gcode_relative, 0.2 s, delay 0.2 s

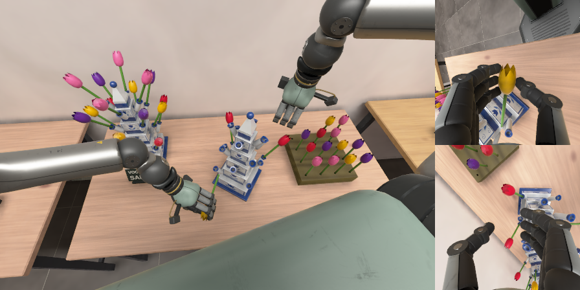R 458 -375 379, 14 -5 -99, -70 70 -14, 44, tips 0 -32 145, 23 30 147, 0 30 147, -23 30 147. L 303 -44 187, -39 -44 -81, 35 74 -57, 25, tips 0 21 144, 23 -19 146, 0 -21 147, -23 -17 146. Base. Head -19 55. Camera 123 -25 828, 53 -18 -83, -32 -95 0

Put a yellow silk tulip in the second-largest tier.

T1 G91 G1 X0.0 Y0.0 Z0.0 A0.0 B0.0 C0.0 S44.1
T2 G91 G1 X1.7 Y-2.0 Z20.1 A-3.2 B5.9 C4.3 S10.2
